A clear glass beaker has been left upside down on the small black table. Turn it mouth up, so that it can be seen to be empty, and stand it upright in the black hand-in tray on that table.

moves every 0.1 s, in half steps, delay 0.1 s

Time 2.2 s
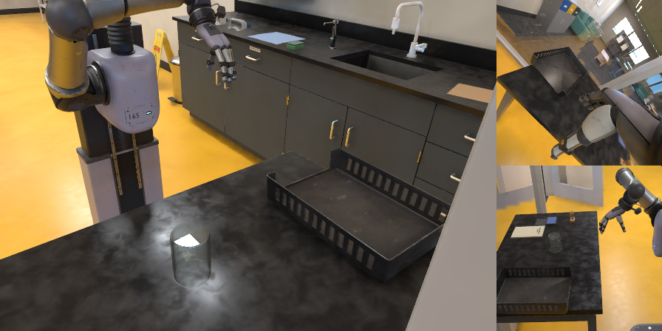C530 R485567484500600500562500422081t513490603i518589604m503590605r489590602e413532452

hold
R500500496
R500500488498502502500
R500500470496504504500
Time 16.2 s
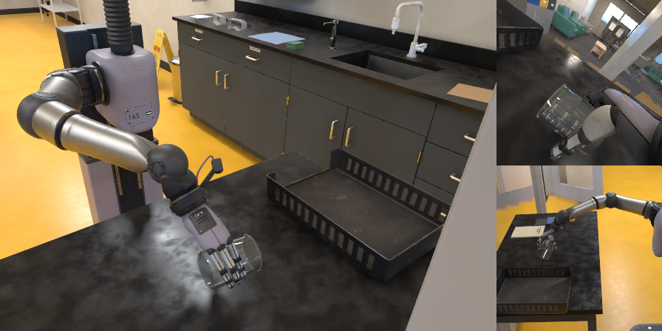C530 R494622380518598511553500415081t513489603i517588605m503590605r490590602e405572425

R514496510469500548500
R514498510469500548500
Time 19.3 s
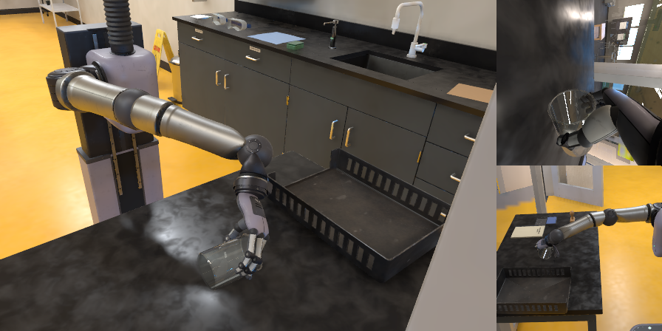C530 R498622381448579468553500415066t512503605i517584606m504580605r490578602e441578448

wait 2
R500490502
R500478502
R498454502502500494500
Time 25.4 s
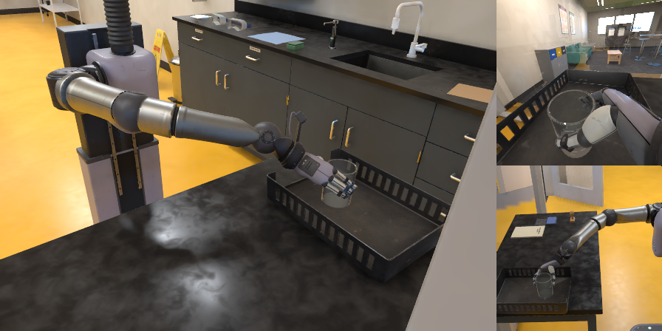C530 R556615439566562542553500415071t513499605i517585606m504582605r490580602e440579447

R496490502t500490499i500503499m500508500r500507500
R490482496t500489498i501505499r500507500
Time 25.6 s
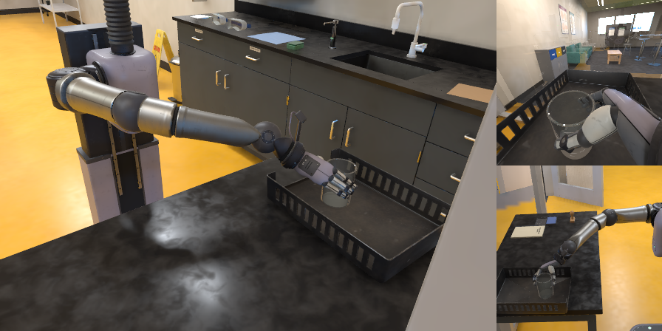C530 R556614439566562542553500415076t513496605i517584606m504585606r490584603e440579447

R482462492t500492498i501506498r500506500
R472442486t500498500i500503499
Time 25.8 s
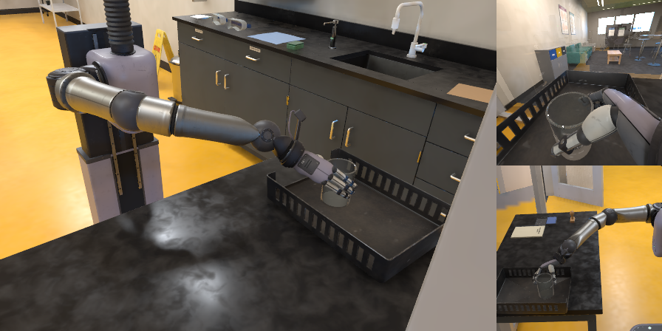C530 R555613439566562542553500415081t513489603i518588605m504589606r490589603e439578446

R462416480
R454396473
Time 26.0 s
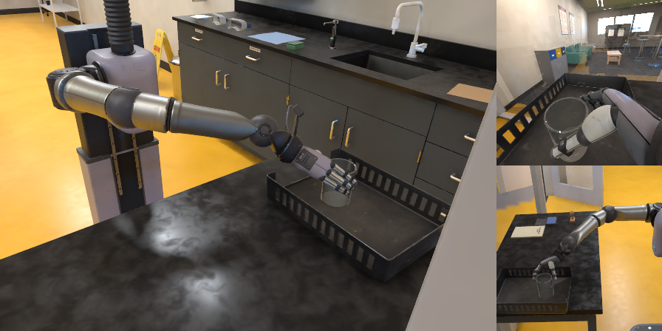C530 R553607437566562542553500415081t513488603i517589604m504590606r490590603e436574443

R448384471
R448384471
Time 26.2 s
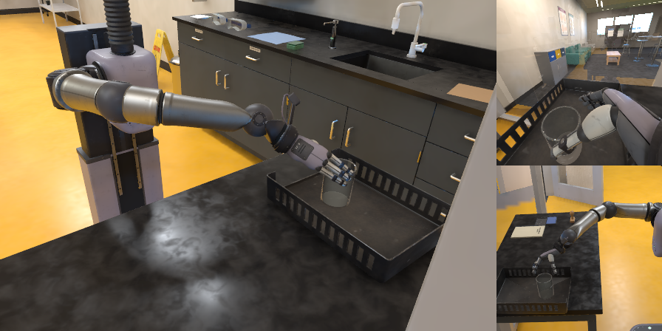C530 R549599435567562542553500415081t513489603i517589604m504590606r490590603e432569440

R456402477
R468428484
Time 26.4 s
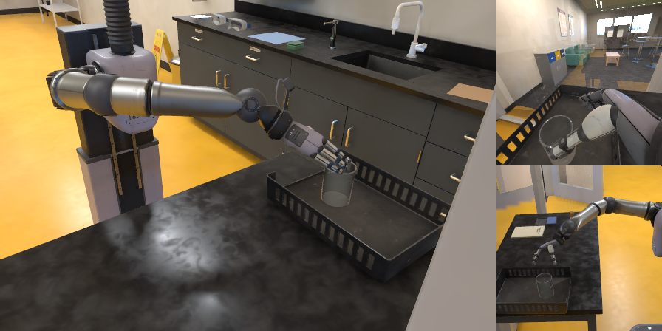C530 R546592433567562542553500415081t513489603i517589604m504590606r490590603e430567439

R480456492
hold
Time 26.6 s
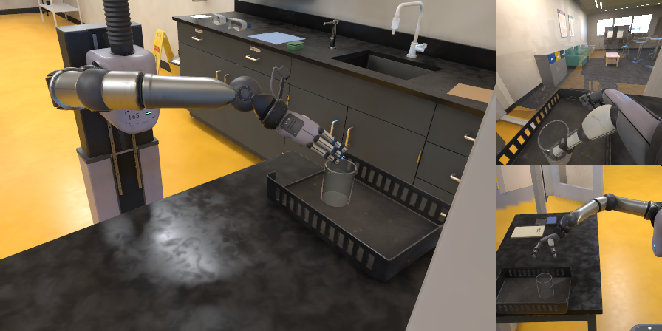C530 R543586431567562542553500415081t513489603i517589604m504590606r490590603e427564438

hold
hold
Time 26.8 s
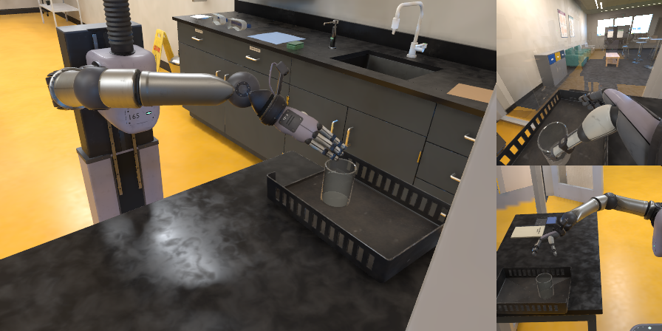C530 R543585431566562542553500415081t513489603i517589604m504590606r490590603e426563438

hold
hold
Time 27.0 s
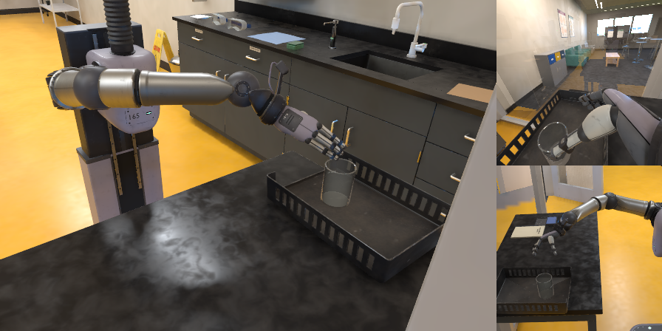C530 R543585431566562542553500415081t513489603i517589604m504590606r490590603e426563437

hold
hold
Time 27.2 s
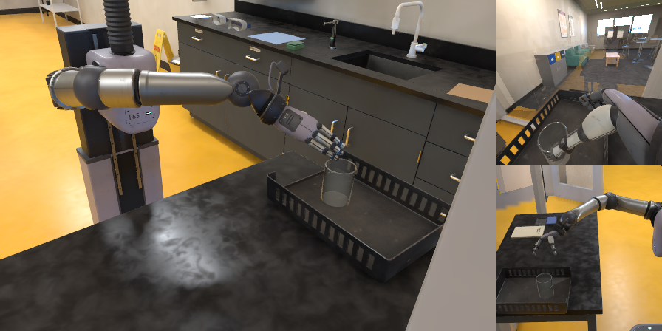C530 R543585431566562542553500415081t513489603i517589604m504590606r490590603e426563437

hold
hold
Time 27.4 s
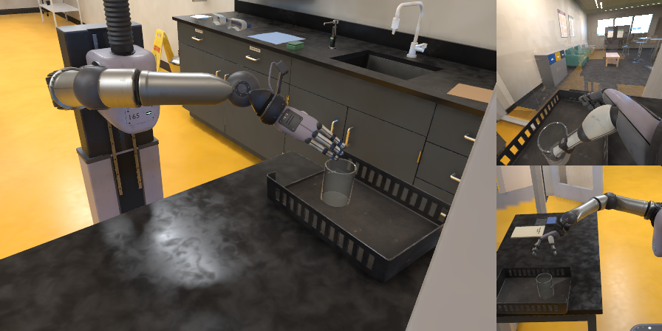C530 R543585431566562542553500415081t513489603i517589604m504590606r490590603e426563437

hold
hold
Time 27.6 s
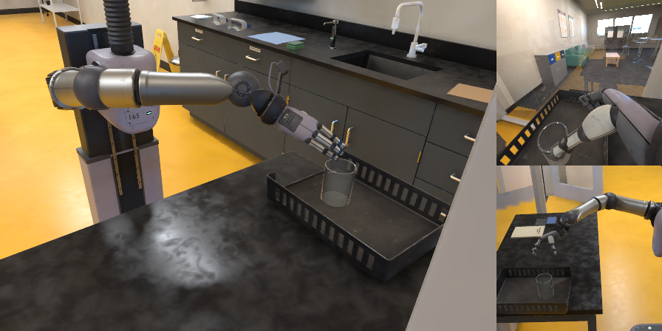C530 R543585431566562542553500415081t513489603i517589604m504590606r490590603e426563437

done
